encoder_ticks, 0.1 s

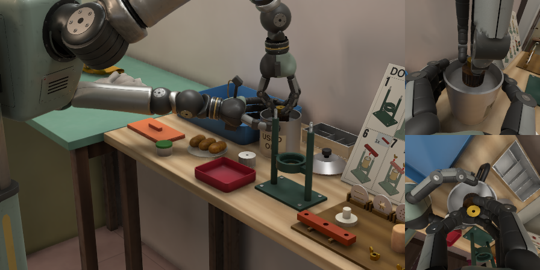R joints -45 140 23 97 -54 24 -162, 555 -405 980, 4 -6 -100, 48 -87 7, 22, tips 0 -19 145, 23 10 144, 0 21 148, -23 9 145. L joints 39 -12 -67 64 -6 -7 120, 554 -396 943, 41 -90 -13, -91 -41 -1, 101, tips 0 61 145, 23 -51 147, 0 -57 146, -23 -57 146. Torso joints 733. Base. Camera -898 -1193 1584, 75 54 -38, 57 -82 -2
1532,3639,2313,3154,1439,2321,200,22,0,-19,145,23,10,144,0,21,148,-23,9,145,2491,1911,1290,2776,1983,1973,3417,101,0,61,145,23,-51,147,0,-57,146,-23,-57,146,733,0,0,2048

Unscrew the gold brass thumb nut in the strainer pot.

1535,3637,2310,3156,1444,2322,182,23,0,-19,145,23,11,144,0,21,148,-23,11,145,2492,1911,1290,2777,1982,1974,3418,87,0,57,146,23,-51,147,0,-52,146,-23,-51,147,733,0,0,2048
